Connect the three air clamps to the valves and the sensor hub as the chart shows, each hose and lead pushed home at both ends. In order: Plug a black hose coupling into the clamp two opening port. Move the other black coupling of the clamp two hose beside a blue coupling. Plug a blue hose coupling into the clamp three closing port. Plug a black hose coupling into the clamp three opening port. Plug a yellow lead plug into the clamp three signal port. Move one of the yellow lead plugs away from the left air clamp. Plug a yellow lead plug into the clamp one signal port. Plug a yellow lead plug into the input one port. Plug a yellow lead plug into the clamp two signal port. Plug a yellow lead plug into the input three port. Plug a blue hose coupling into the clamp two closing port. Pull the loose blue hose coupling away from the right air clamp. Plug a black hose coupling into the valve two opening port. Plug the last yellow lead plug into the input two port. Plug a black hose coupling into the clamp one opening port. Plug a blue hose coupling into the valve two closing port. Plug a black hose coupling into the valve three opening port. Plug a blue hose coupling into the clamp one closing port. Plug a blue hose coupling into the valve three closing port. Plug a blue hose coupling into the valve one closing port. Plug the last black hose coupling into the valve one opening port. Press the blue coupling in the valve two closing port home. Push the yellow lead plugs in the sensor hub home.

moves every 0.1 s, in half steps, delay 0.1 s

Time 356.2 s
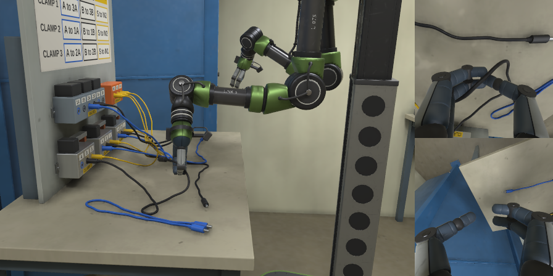C514 R530544661467594508473499404026t500478630i512521630m488521631e616526609 L481588494495600499511499401000t500503630i512497631m488497631e568528510

L515528495
L513520495
hold
hold
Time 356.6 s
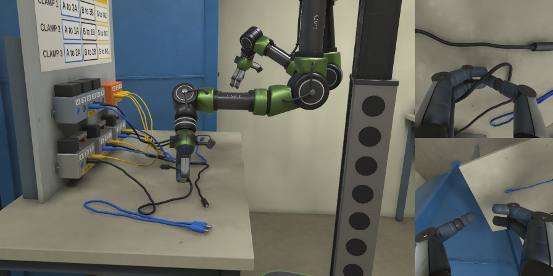C514 R530544661467594508473499404026t500478630i512521630m488521631e616526609 L483592494495600499512500401000t500503630i512497631m488497631e570528510

L502500499
hold
hold
Lt500499501i500500502m500501502
Lt500523516i500476516m500476516
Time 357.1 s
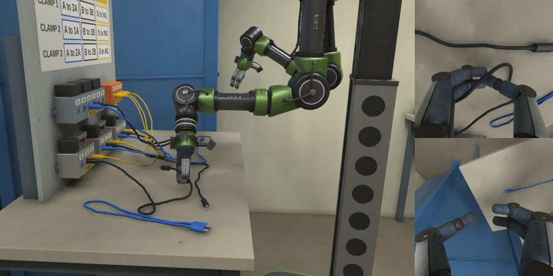C514 R530544661467594508473499404026t500478630i512521630m488521631e616526609 L483593494495600499512500401000t500503630i512497631m488497631e570528510

Lt500555519i500445519m500446519
Lt500568512i500436512m500440513
Lt500553501i500451501m500443499
Lt500534493i500474496m500459490
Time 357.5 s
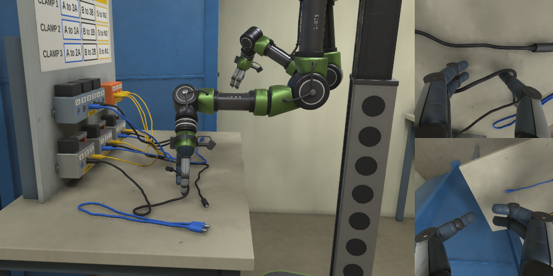C514 R530544661467594508473499404026t500478630i512521630m488521631e616526609 L483593494495600499512500401097t500558650i512443650m488446651e570528510

Lt500519492m500482494
Lm500499499
Lt500502498m500507502
L502496499t500487503i500507500m500513503
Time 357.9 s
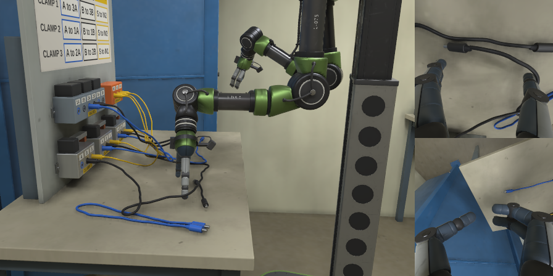C514 R530544661467594508473499404026t500478630i512521630m488521631e616526609 L483593494495600499512500401126t500583642i512426647m488422645e570528510

L502490499t500480504i500512500m500515502
L502480499t500483503m500513501
L503468501t500487500i500510499m500511499
L503456503501506502500t500489500i500510499m500510499
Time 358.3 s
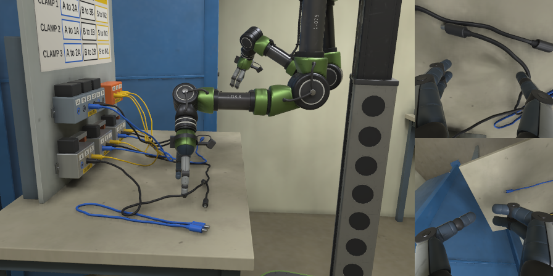C514 R530544661467594508473499404026t500478630i512521630m488521631e616526609 L483591494495600499512500401109t500564646i512438647m488438647e570528510

L504446505499512504500t500498500i500501500m500501500
L507442508500522506500t500498500i500501500m500502500
L509442512501532508500t500499500i500501500m500502500
L509448514502538510500t500494500i500506500m500506500
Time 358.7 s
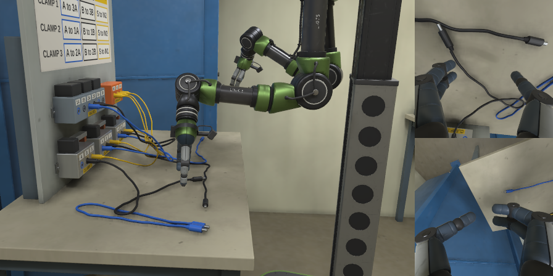C514 R530544661467594508473499404026t500478630i512521630m488521631e616526609 L483583495492600500504500400099t500559646i512442647m488443647e574528510

L509454514500540511500t500496500i500504500m500503500
L508462510500534511500t500496500m500503500
L507472508501526508500t500499500m500501500
L506482504502518506500m500500499
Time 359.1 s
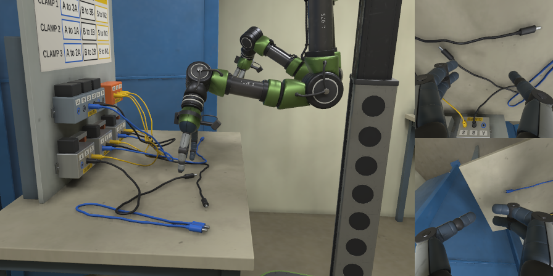C514 R530544661467594508473499404026t500478630i512521630m488521631e616526609 L484575497487599502483500401090t500554646i512447647m488447647e581527510

L503490503m500499500
hold
hold
hold
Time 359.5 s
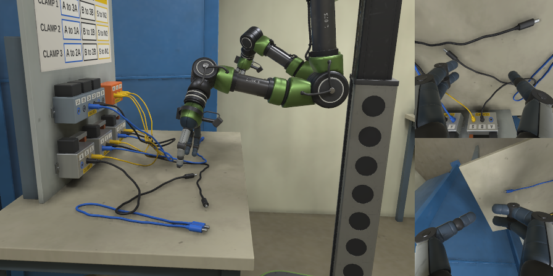C514 R530544661467594508473499404026t500478630i512521630m488521631e616526609 L485574497485599504478500403090t500554646i512447647m488446646e583527510

L501496502503494503500t500497500i500503500m500504500
L498494505509488507500t500489497i500511497m500512497
L491490510517476517500t500488495i500512496m500512496
L487486516526466525500t500487490i500513491m500513490
L482482519534452530500t500487486i500514486m500514486
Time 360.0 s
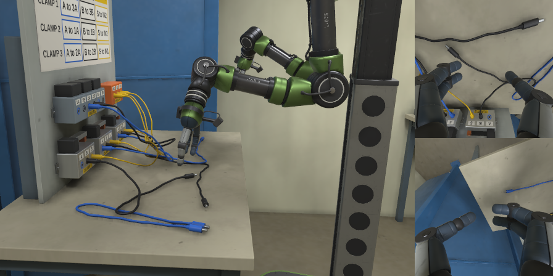C514 R530544661467594508473499404026t500478630i512521630m488521631e616526609 L483573498480598508485505401068t500543642i512458644m488458643e584526510

L478480523542444534500t500488489i500512488m500512489
L476480522545438535500t500489493i500510492m500511493
L476482522547436534500t500490498i500509498m500509498
L477482519546434532500t500494499i500506499m500506499
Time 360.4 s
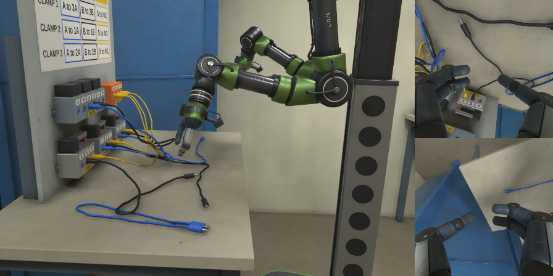C514 R530544661467594508473499404026t500478630i512521630m488521631e616526609 L479570502458588519513527405040t500529630i512472631m488472631e586526511

L480482516545432530500t500495500i500505500m500505500
L481484511546430528500t500498499i500501499m500501499
L482486509545430524500t500496498i500502499m500503499
L483488506546428521500t500499500i500501500m500501500
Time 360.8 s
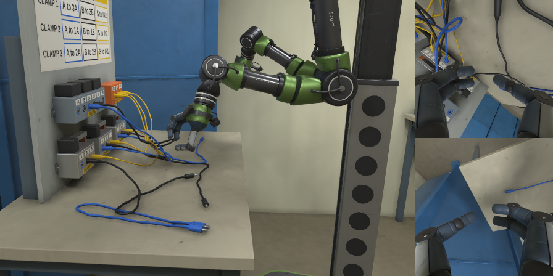C514 R530544661467594508473499404026t500478630i512521630m488521631e616526609 L475567505436574520539554426028t500523629i512477630m488478630e590525512

L485488505545428520500t500497499i500502500m500502500
L489490504547428517500t500501501i500501501m500500501
L492492501545428513500
L494496500546426511500
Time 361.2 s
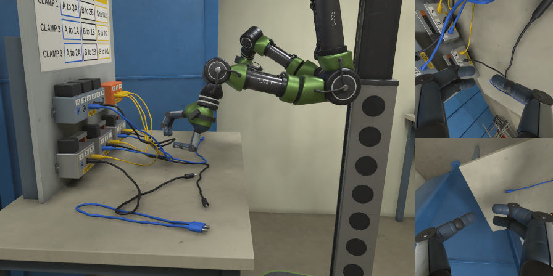C514 R530544661467594508473499404026t500478630i512521630m488521631e616526609 L472565506422563508556574462025t500521629i512479630m488479630e591525511

L496498499545426507500
L497502499546426504500
L500502500546426503500
L504506501544424499500
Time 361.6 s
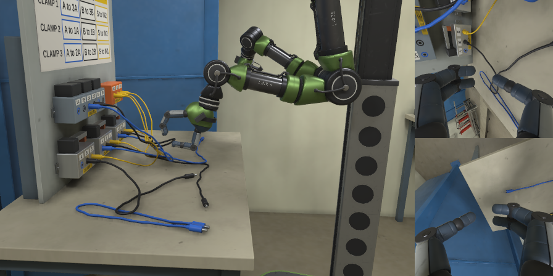C514 R530544661467594508473499404026t500478630i512521630m488521631e616526609 L471564505420560490559580507027t500522629i512479631m488479631e591525511

L506508500545424496500
L509510501544426492500
L510512503546426492500
L514514508545426488500
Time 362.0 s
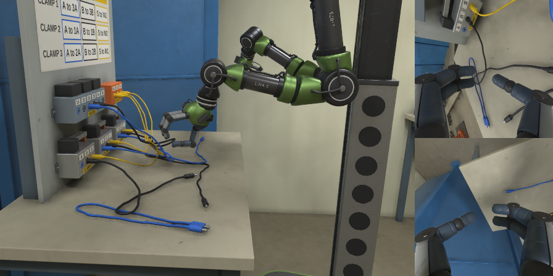C514 R530544661467594508473499404026t500478630i512521630m488521631e616526609 L472566505430566473548572550027t500522629i512479631m488479631e588525510

L514514510546426485500
L517516513544428482500
L517516513546428479500
L519518517545430477500
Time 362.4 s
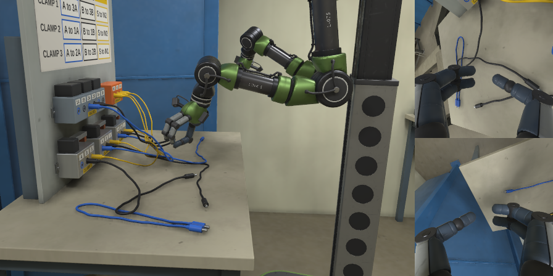C514 R530544661467594508473499404026t500478630i512521630m488521631e616526609 L474569507449579466525552582027t500522629i512479631m488479631e583526510

L519518518546430475500
L522518524545432471500
L522516526546432468500
L523516528545434465500
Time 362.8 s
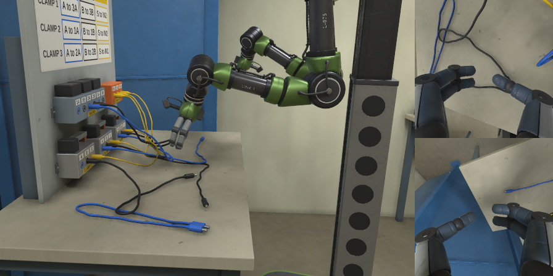C514 R530544661467594508473499404026t500478630i512521630m488521631e616526609 L478572510474593472495527596027t500522629i512479631m488479631e578527511

L522516530545434465500
L521520533544438463500
L518526532542442463500
L517538528536452465500
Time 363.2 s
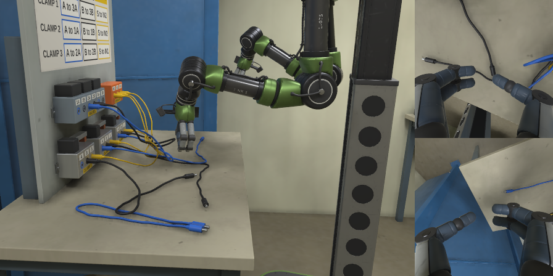C514 R530544661467594508473499404026t500478630i512521630m488521631e616526609 L482576516501600492464507593027t500522629i512479631m488479631e573528511

L515552522528462473500
L510564516519474482500
L508568510511484490500
L506556504
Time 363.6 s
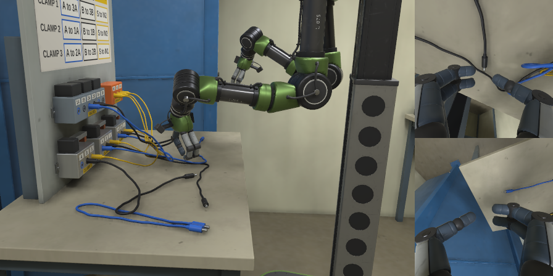C514 R530544661467594508473499404026t500478630i512521630m488521631e616526609 L484584520516598510445500584027t500522629i512479631m488479631e570528511

L503540501
L502522499
hold
hold
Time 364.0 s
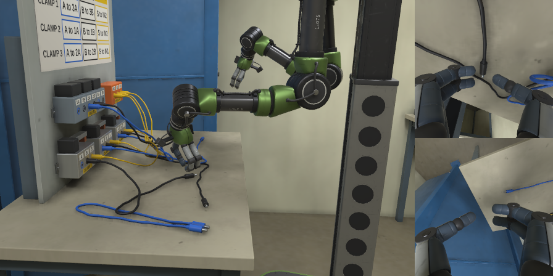C514 R530544661467594508473499404026t500478630i512521630m488521631e616526609 L484591520517598511444500583027t500522629i512479631m488479631e570528511

hold
hold
L502506499497500503500
L501514497496500506500
L503524497495500508500
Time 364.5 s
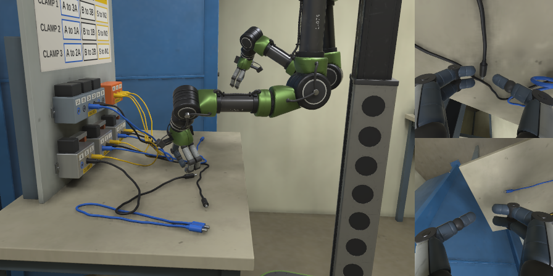C514 R530544661467594508473499404026t500478630i512521630m488521631e616526609 L484592520516598510444500583027t500522629i512479631m488479631e571528511

L503530497
L504530499498498505500
L502526499
L503520501
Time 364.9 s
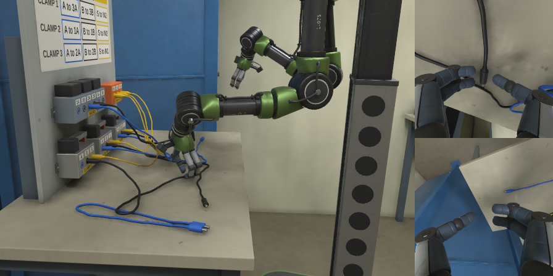C514 R530544661467594508473499404026t500478630i512521630m488521631e616526609 L484597520512599508443500582027t500522629i512479631m488479631e572528511

L503514501t500496500i500504500m500504500
L500510500t500495500i500505500m500505500
L500506500t500495500i500505500m500505500
L502504499t500495500i500505500m500505500
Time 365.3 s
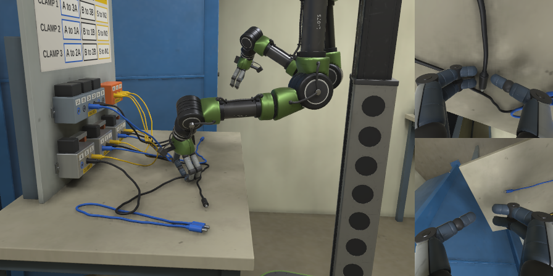C514 R530544661467594508473499404026t500478630i512521630m488521631e616526609 L484599520512599508443500582018t500518629i512483631m488483631e572528511

L502504499t500495500i500505500m500505500
Lt500495500i500505500m500505500
L502504499t500496500i500505500m500505499
Lt500501500i500505500m500500499
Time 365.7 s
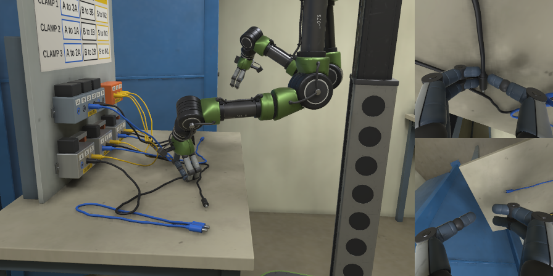C514 R530544661467594508473499404026t500478630i512521630m488521631e616526609 L484599520512599509443500582010t500514629i512488630m488486631e571528511

L504504499i500505500
Li500505500
hold
Li500505501
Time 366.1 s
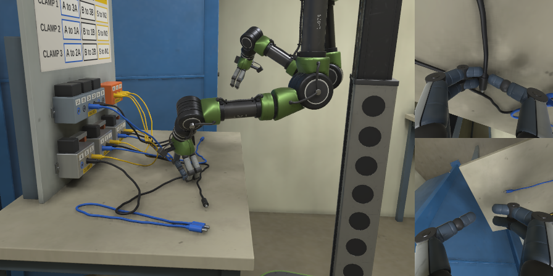C514 R530544661467594508473499404026t500478630i512521630m488521631e616526609 L484599520512599508443500582010t500515629i512491630m488486631e572528511

Lt500501501i500505500
hold
Li500505500
Li500505500
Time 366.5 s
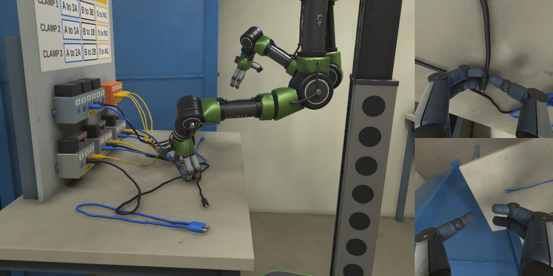C514 R530544661467594508473499404026t500478630i512521630m488521631e616526609 L484599520512599508443500582010t500516629i512493631m488486630e572528511

Li500505500
Li500506500
hold
Lt500496498i500504498m500503499
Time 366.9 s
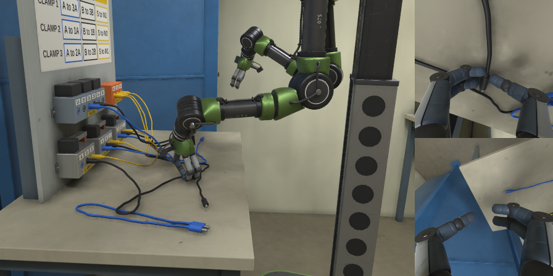C514 R530544661467594508473499404026t500478630i512521630m488521631e616526609 L484599520511599508443500582010t500517630i512495631m488486630e572528511

Lt500490494i500507495m500506497
Lt500488493i500508494m500508496
L502500499t500492496i500504497m500504498
L502496499t500499499i500495500m500499500
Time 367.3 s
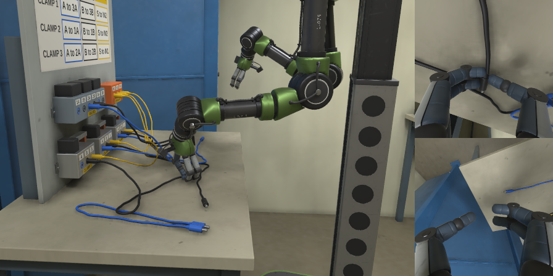C514 R530544661467594508473499404026t500478630i512521630m488521631e616526609 L484599520512599508443500582006t500514628i512495630m488488629e572528511

L501494497t500504501i500488501m500495501
L502494499t500505501i500488500m500494501
L504494501t500505502i500489500m500494501
L508496504t500502501i500495500m500497500
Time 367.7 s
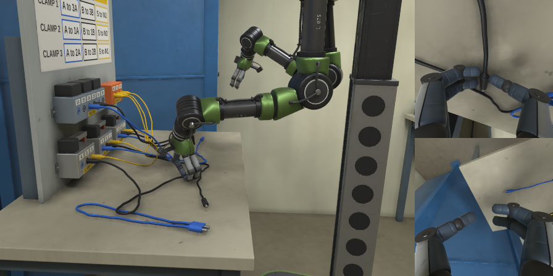C514 R530544661467594508473499404026t500478630i512521630m488521631e616526609 L484598520512599508443500582019t500519629i512483630m488483630e572528511

L508500504i500499500m500499500
L505504502t500497500i500503500m500504500
Lt500495500i500505500m500505500
L502506499t500495500i500505500m500505500
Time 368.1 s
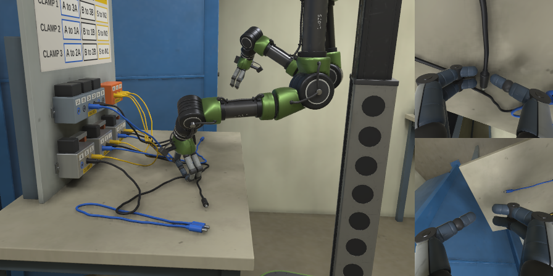C514 R530544661467594508473499404026t500478630i512521630m488521631e616526609 L485599520512599508443500582017t500517630i512483630m488484631e572528511

Lt500495500i500505500m500505500
L504506499t500495500i500505500m500505500
L504506499t500499500i500501500m500501500
Lt500496498i500502499m500503498
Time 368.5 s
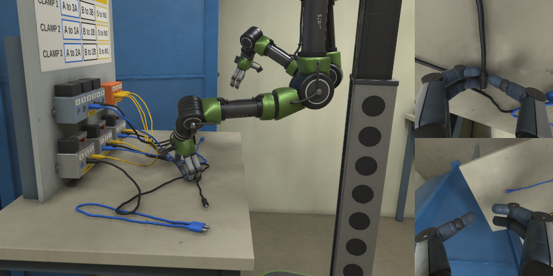C514 R530544661467594508473499404026t500478630i512521630m488521631e616526609 L485599520512599509443500582010t500514630i512487631m488487631e572528511

Lt500492494i500506496m500506495
Lt500489492i500508495m500509494
Lt500489493i500509496m500509495
Li500508497
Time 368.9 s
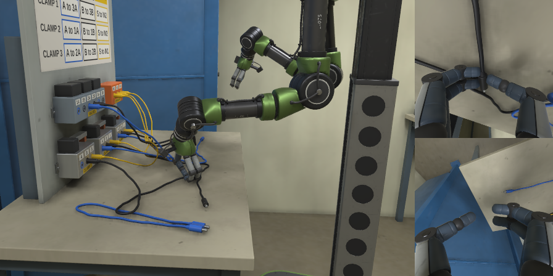C514 R530544661467594508473499404026t500478630i512521630m488521631e616526609 L485599520512599508443500582007t500512627i512488629m488487630e572528511

hold
L503498501500502500500
L503490501
L503470501497506503500
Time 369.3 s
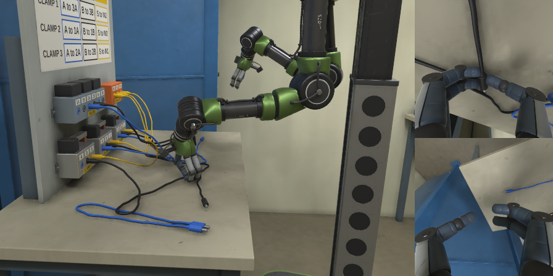C514 R530544661467594508473499404026t500478630i512521630m488521631e616526609 L485599520512599508443500582007t500511627i512488629m488487630e572528511

L503448501495510504500t500493497i500506498m500507497
L506420504489518510500t500494497i500505498m500506497
L506400506485526512500
L508392510478536516500t500494497
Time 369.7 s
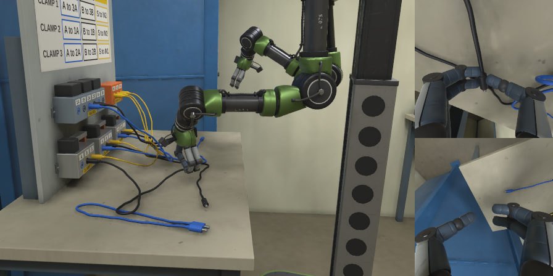C514 R530544661467594508473499404026t500478630i512521630m488521631e616526609 L485589521508600502450502587007t500511627i512488630m488487630e575527511

L504396511475546520500t500493496i500506497m500507497
L502412512471558521500t500492495i500507496m500508496
L498428513470566522500t500490495i500508496m500509496
L497440514467572521500t500491495i500507496
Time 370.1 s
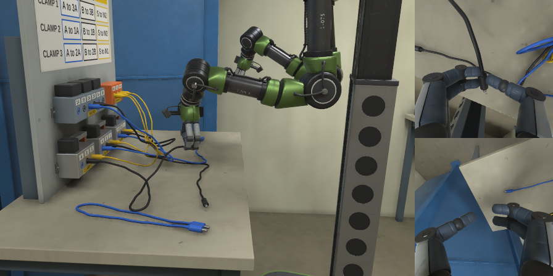C514 R530544661467594508473499404026t500478630i512521630m488521631e616526609 L485573522494599487477512597006t500511627i512488630m488487630e578527510

L495448517465576521500t500493496i500506497m500508496
L497452516465578521500t500494497i500505498m500507497
L497454516466578523500
L497454514466578523500
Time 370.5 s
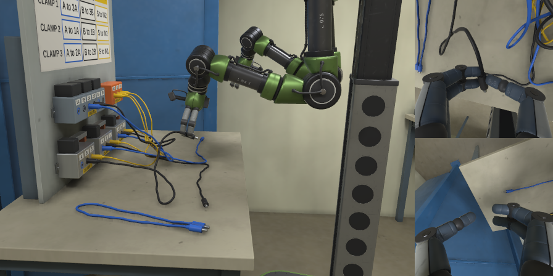C514 R530544661467594508473499404026t500478630i512521630m488521631e616526609 L484565524474593474517531594007t500511627i512488630m488487630e579527508

L496454512466576523500
L496454512466576523500
L496454512466576523500
L496454512465578521500
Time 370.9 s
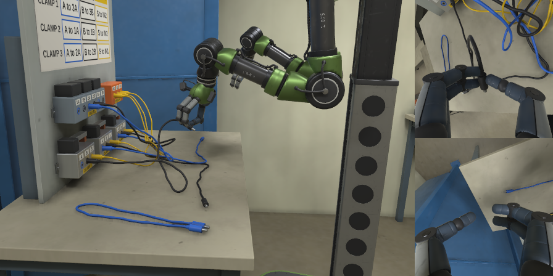C514 R530544661467594508473499404026t500478630i512521630m488521631e616526609 L482557526450583474548551571007t500511627i512488630m488487630e581527506

L494454513465578521500
L491456512464578517500
L486458514464578513500
L476462517463578509500
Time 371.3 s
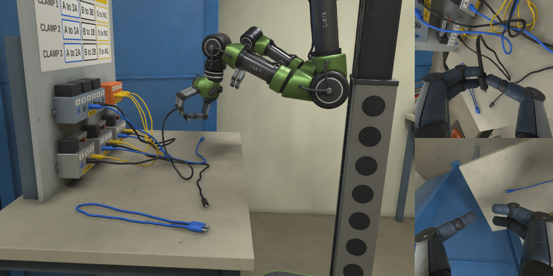C514 R530544661467594508473499404026t500478630i512521630m488521631e616526609 L480550529432572485565568533007t500511627i512488630m488487631e583526505

L465462521462578505500t500493496i500506496
L453460523460578508500t500493497i500506497
L442456528459578511500t500493496i500507496m500508496
L439454531457578511500t500492496m500509496
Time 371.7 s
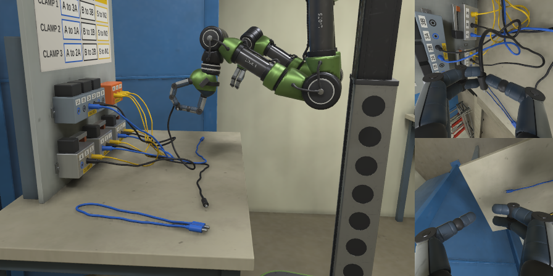C514 R530544661467594508473499404026t500478630i512521630m488521631e616526609 L473543533426567501567573488006t500511627i512488630m488487631e577527507

L439456531455580510500t500493496m500508496
L448458527453578504500i500506497
L455464523449578501500t500492496i500507496m500509496
L464470519447576496500t500491495i500508496m500510495
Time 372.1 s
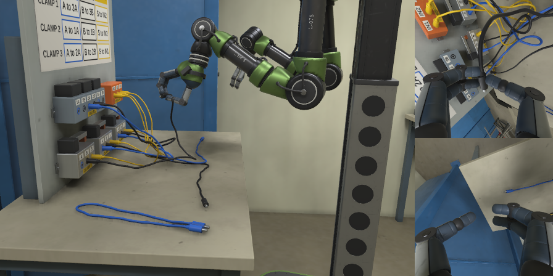C514 R530544661467594508473499404026t500478630i512521630m488521631e616526609 L463537538428567517548566443006t500511627i512488630m488487631e566528510

L472474517446574492500
L482478515448572487500i500509495
L488482513449570482500
L483488512451566477500
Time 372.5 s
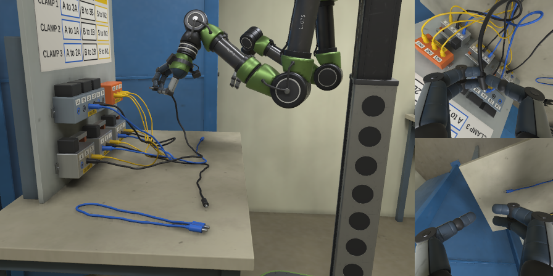C514 R530544661467594508473499404026t500478630i512521630m488521631e616526609 L460533541441577523521543412006t500510627i512489630m488487631e557527514

L475494513454562474500
L448504521459554470500
L421514529462546467500
L393528533466536466500
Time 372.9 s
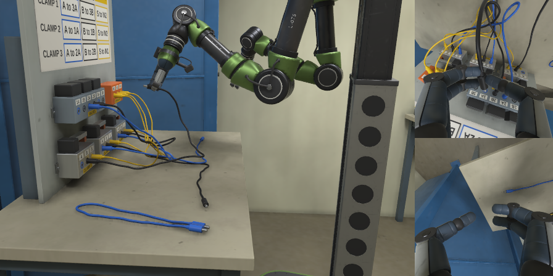C514 R530544661467594508473499404026t500478630i512521630m488521631e616526609 L453534544461590519495518402006t500510627i512489630m488487631e543524521

L378538534472526465500
L381544529479518471500
L395542521486512480500
L419536512491506488500
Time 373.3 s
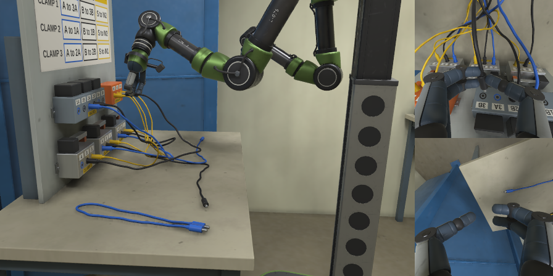C514 R529544661467594508473499404026t500478630i512521630m488521631e616526609 L434541549480598509484506401006t500510627i512489630m488487631e522515529

L444528505
L467518503
L483510500
L494504500t500493497i500506497m500508496
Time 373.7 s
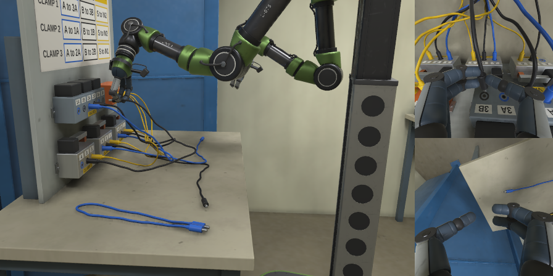C514 R530544661467594508473499404026t500478630i512521630m488521631e616526609 L426545550483598508483505401006t500510627i512489630m488487631e516511531

Lt500494497
L500500500
hold
hold
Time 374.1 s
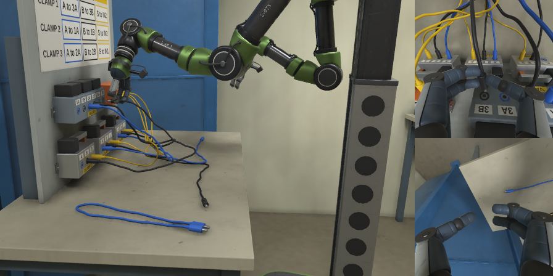C514 R530544661467594508473499404026t500478630i512521630m488521631e616526609 L425545550483598508484505401006t500511627i512488631m488487631e516511531

hold
hold
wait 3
L499496498500508500500
L495492498500514500500
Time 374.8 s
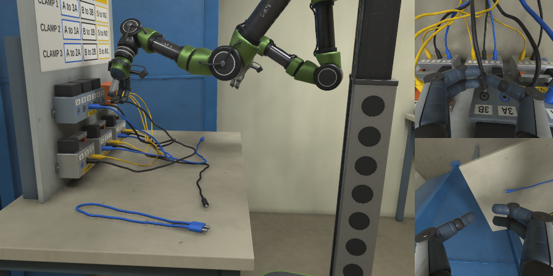C514 R530544661467594508473499404026t500478630i512521630m488521631e616526609 L425546550483598508483505401006t500511627i512488631m488487631e516511531

L490492495500520500500
L488492496500520500500
L488496496
L489498498501508502500
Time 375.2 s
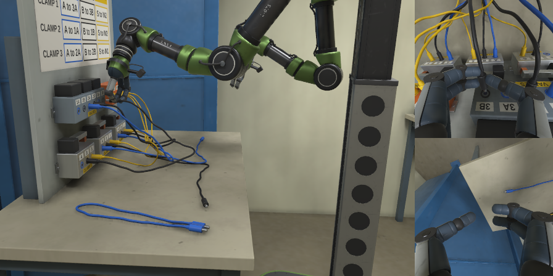C514 R530544661467594508473499404026t500478630i512521630m488521631e616526609 L424545549484598509474505404006t500511627i512488631m488487631e515510530

L489502500
L489502500
L489502500
L489498500
